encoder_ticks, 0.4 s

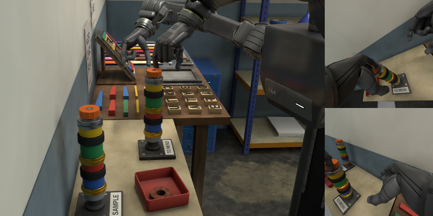R joints 123 80 -108 119 -79 50 -128, 484 -240 1057, 0 59 -81, 100 0 0, 39, tips 13 4 105, 12 75 105, 6 37 62, -8 34 55, -18 33 50. L joints 142 -2 -110 97 103 -73 100, 440 -107 1083, 0 0 -100, -99 -14 0, 31, tips 12 -9 104, 16 -68 106, 5 -37 62, -8 -33 55, -18 -33 50. Torso joints 643. Base. Camera 782 725 1346, -34 -86 -39, -93 36 3
3449,2953,814,3397,1147,2618,591,39,13,4,105,12,75,105,6,37,62,-8,34,55,-18,33,50,3660,2023,791,3147,3224,1222,3190,31,12,-9,104,16,-68,106,5,-37,62,-8,-33,55,-18,-33,50,643,0,0,2048

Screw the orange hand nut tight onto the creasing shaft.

3447,2953,813,3394,1148,2616,586,39,13,4,105,12,75,105,6,37,62,-8,34,55,-17,33,50,3682,2067,737,3180,3236,1238,3196,30,13,-9,104,12,-68,105,5,-37,61,-8,-33,55,-18,-33,49,643,0,0,2049
